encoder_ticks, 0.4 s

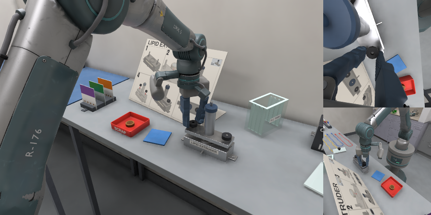R joints 16 33 86 0 61 -46, 612 -164 78, 0 0 -100, -51 86 0, 29. Torso joints 31. Camera -7 -267 473, 84 26 -47, 28 -96 -4
2226,2425,3026,2044,2740,1522,29,31

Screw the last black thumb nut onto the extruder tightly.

2227,2423,3028,2048,2736,1601,44,32
